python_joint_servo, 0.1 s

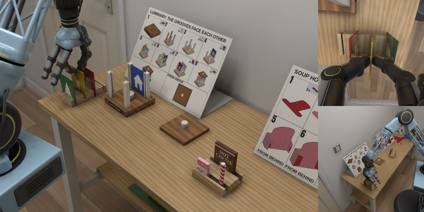R joints 6 37 40 112 -35 43 -113, 604 263 129, 1 0 -100, -98 21 -1, 0, tips 0 -13 176, 30 113 166, 0 10 178, -30 114 166. Torso joints 515. Camera -317 -746 875, 68 47 -57, 57 -82 -1
arm.servo_j([0.099, 0.639, 0.706, 1.962, -0.604, 0.754, -1.964])
arm.gripper.move(0.000)
arm.move_thumb(0.000, -0.013, 0.176)
arm.move_index(0.030, 0.113, 0.166)
arm.move_middle(0.000, 0.010, 0.178)
arm.move_ring(-0.030, 0.114, 0.166)
torso.move(0.515)

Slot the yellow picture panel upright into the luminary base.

arm.servo_j([0.127, 0.602, 0.742, 1.951, -0.565, 0.801, -1.996])
arm.move_thumb(0.000, -0.011, 0.174)
arm.move_middle(0.000, 0.006, 0.176)
arm.move_ring(-0.030, 0.114, 0.165)
